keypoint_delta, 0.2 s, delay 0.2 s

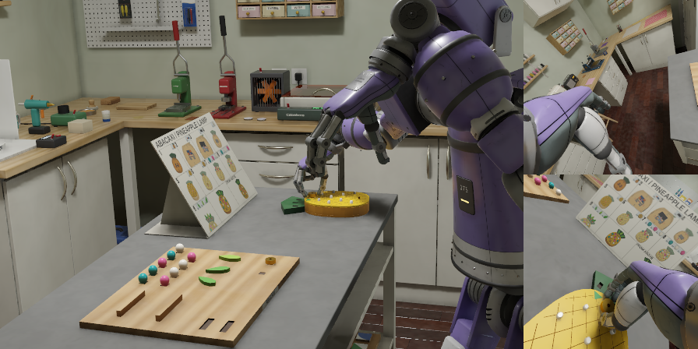R 122 656 2217, 0 100 0, -100 0 5, 28, tips 15 25 124, 24 68 126, 7 68 125, -10 41 66. L 117 288 1125, 0 100 0, 93 0 37, 96, tips 15 12 123, 21 -106 124, 4 -106 125, -13 -107 122. Base. Camera 1569, -1 26 97, 100 4 0

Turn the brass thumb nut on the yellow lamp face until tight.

R500502500475499492528499510t500511497i499491498m500492498r500500500 B500500500
